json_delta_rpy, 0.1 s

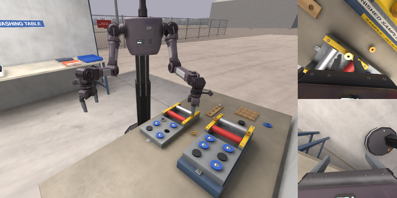R 490 -394 166, 0 0 -100, -93 38 0, 110. L 569 264 100, 0 -1 -100, 93 -38 1, 36. Base. Camera 1286 -141 619, -87 13 -48, 15 99 0

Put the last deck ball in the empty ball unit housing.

{"left": {"position": {"x": -8.1, "y": 15.5, "z": 1.0}, "rotation": {"roll": 0.0, "pitch": 0.0, "yaw": 3.4}, "grip": 0.36}}
